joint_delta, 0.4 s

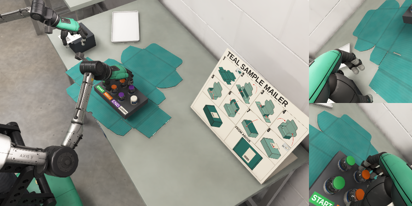R joints 43 15 -44 94 19 -78 31, 552 -16 934, 2 1 -100, 96 26 2, 70, tips 15 5 125, 21 90 126, 4 90 126, -12 85 121, -27 85 110. L joints 22 55 -19 116 46 -73 24, 490 266 968, 0 1 -100, -98 18 0, 52, tips 15 -13 125, 24 -80 125, 6 -80 125, -10 -40 66, -22 -39 59. Torso joints 316. Base. Camera 244 -849 1947, 30 53 -79, 86 -51 -1

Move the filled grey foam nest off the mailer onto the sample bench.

R448635570581562510475485t501539494i498477499m501485498r500501500l500500500 L500500500501500499501500t500500500i500500500l500500500 B500500500
